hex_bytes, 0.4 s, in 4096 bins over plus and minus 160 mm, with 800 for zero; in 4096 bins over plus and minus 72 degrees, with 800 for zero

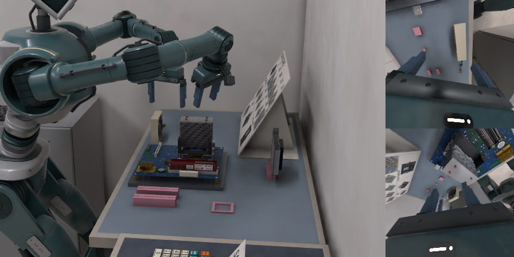R 38 491 1664, -17 91 38, -73 15 -67, 56. L -85 574 1917, 1 100 0, -88 1 47, 109. Base. Camera 708, 0 33 94, 100 0 0

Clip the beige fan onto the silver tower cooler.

7E469A6C7A526D3A907E38F38D28117FB808B94013800800800
